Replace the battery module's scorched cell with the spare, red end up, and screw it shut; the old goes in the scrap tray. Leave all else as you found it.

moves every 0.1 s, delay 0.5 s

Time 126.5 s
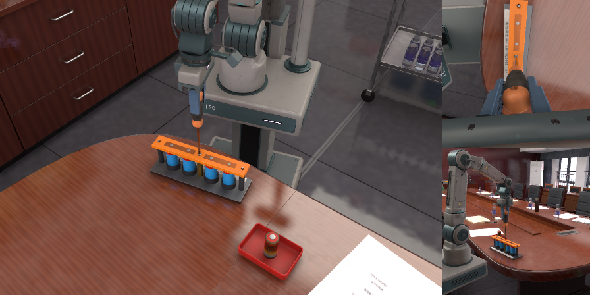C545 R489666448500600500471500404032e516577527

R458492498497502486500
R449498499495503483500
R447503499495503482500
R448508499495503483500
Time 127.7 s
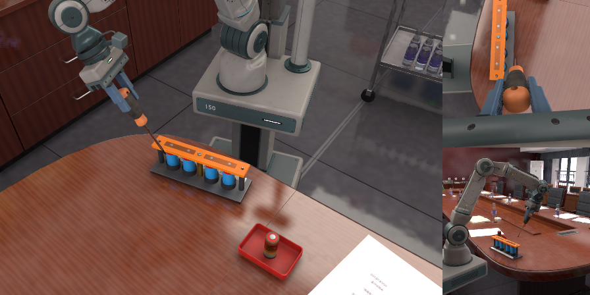C545 R448664447546588485468501405032e492586506

R463539499495502488500
R469537499496502490500
R477535499497502493500
R486532500498501496500
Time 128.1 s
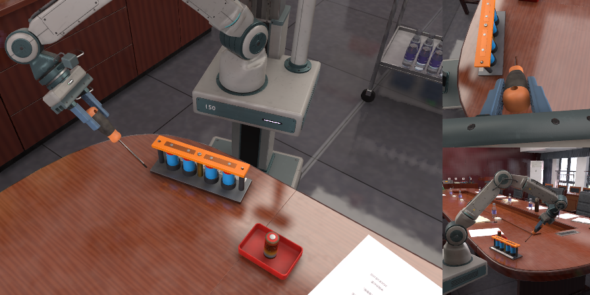C545 R429678446563574477465500406032e469601497

R492530501
R493527502
R491526504500500500500
R490529505
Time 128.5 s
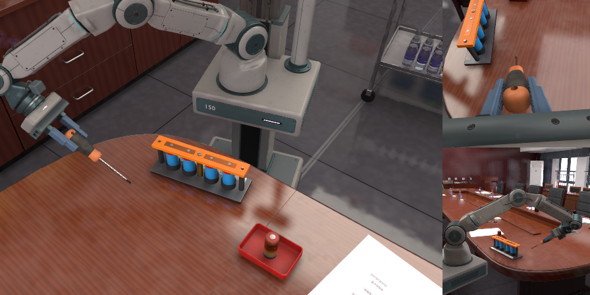C545 R414695446573561470462500407032e448624495

R491529503
R492529503
R493529503
R495525502
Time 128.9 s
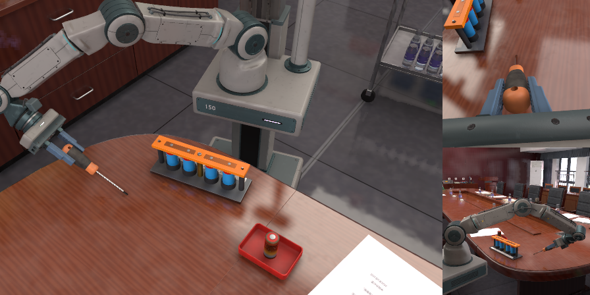C545 R410707447575558469462500408032e441637495

R496520501
R498514500
R499509500
hold
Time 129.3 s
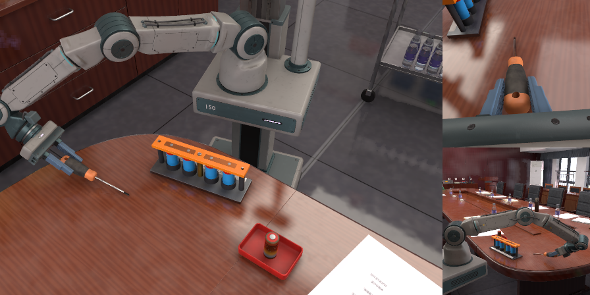C545 R405719449576557468461500408032e437649496

hold
R500500500500500500500
hold
hold
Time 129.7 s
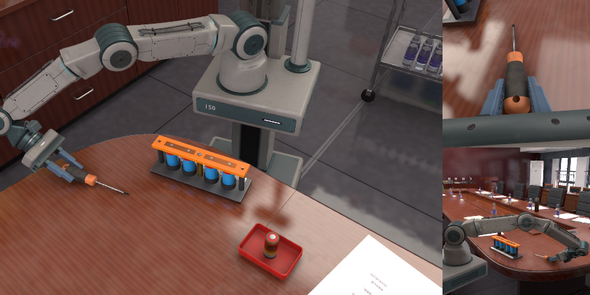C545 R404726449576556468462500408032e435656496

hold
hold
R500500500500500500527
hold
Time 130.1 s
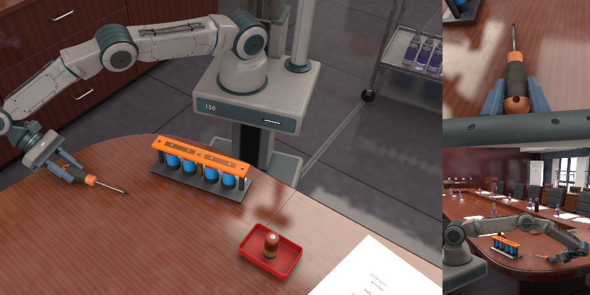C545 R404726449576556468461499408031e434657497

hold
hold
hold
R500497499501500501500
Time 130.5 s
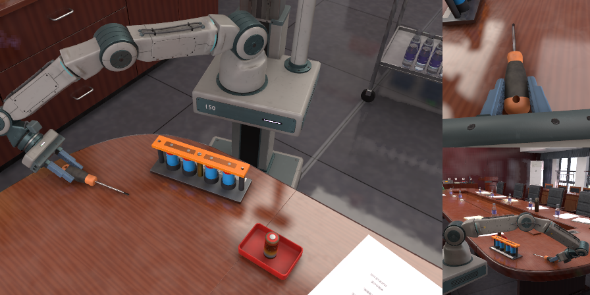C545 R404726449576556468462499408031e435656496

R500493499501500502500
R501483500501500502500
R501471501501500501522
R502462504
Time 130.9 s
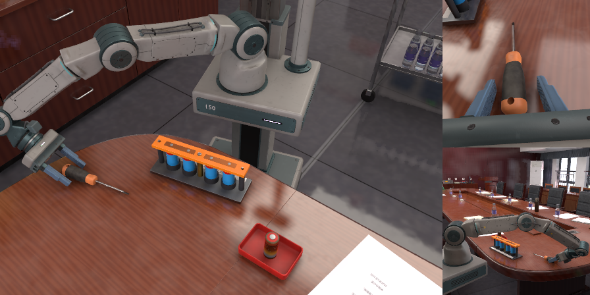C545 R404726449576556468461499408058e435656497

R505458509
R509456515
R512456519
R512464518
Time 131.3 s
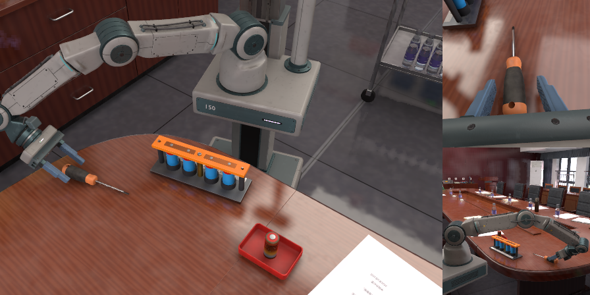C545 R404720449575559469461500408061e436652496

R509475514
R505487508
R501495503
hold
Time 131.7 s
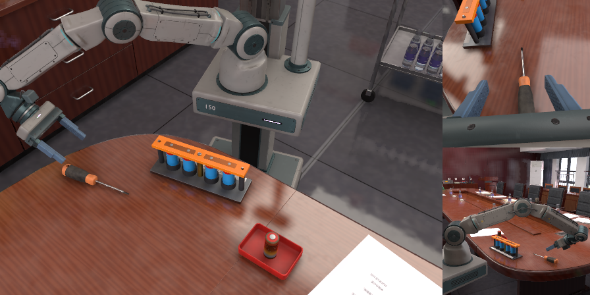C545 R407702454575559469461500408080e440637498

hold
hold
hold
hold
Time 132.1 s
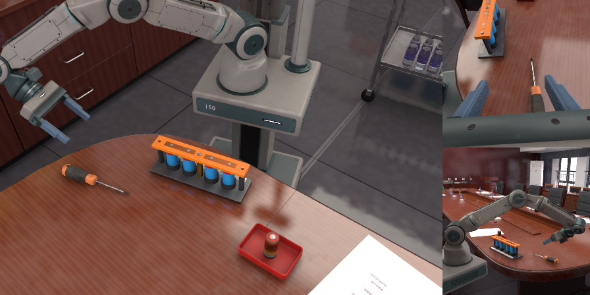C545 R411693459575559469462500408080e444625502

hold
hold
hold
hold
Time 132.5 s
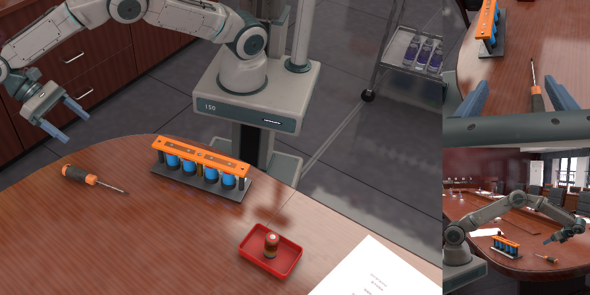C545 R410693459575559469462500408080e444625502

hold
hold
hold
hold
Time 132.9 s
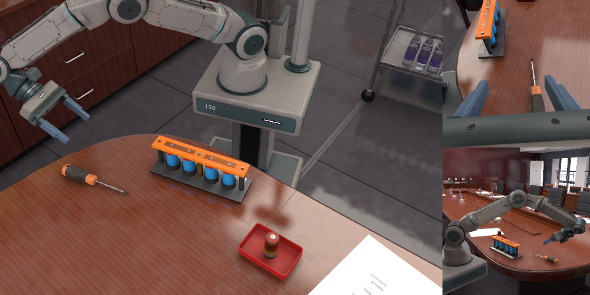C545 R410693459575559469462500408080e444625502

done
